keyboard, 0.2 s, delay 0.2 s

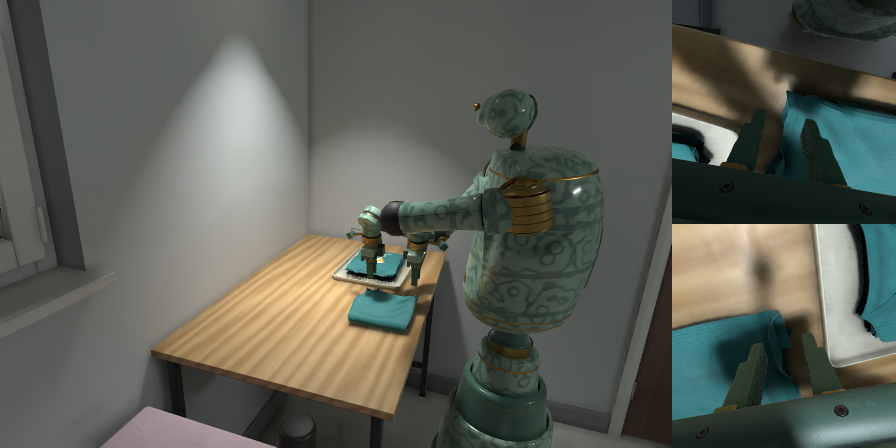R 138 613 1394, 6 99 13, 34 -14 93, 35. L 285 611 1341, 4 99 13, -35 13 -93, 35. Base. Camera 704, 0 30 95, 100 -2 0

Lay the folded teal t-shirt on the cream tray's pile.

R> a6 r4 s15 k1 z3 L> a5 r3 s15 z2
